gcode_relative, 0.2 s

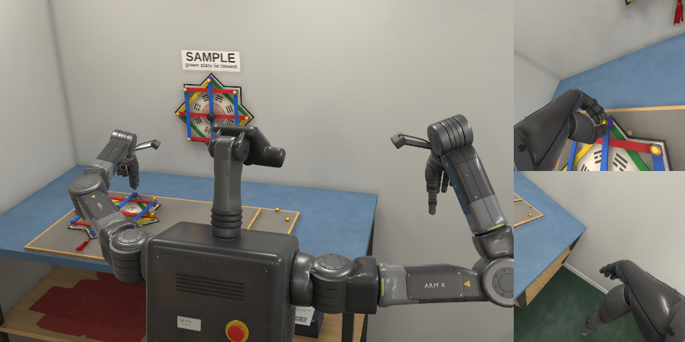R 365 -412 278, 0 0 -100, 100 0 0, 96, tips 15 -12 123, 21 106 124, 4 106 125, -13 107 122, -28 104 102. L 688 559 71, -1 -1 -100, -87 -49 1, 6, tips 15 -35 124, 24 -58 126, 6 -55 125, -10 -42 59, -22 -40 54. Base. Camera -858 -352 853, 88 26 -39, 28 -96 -3

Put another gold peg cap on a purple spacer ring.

T2 G91 G1 X2.7 Y5.8 Z-7.3 A0.0 B0.0 C0.0 S0.0
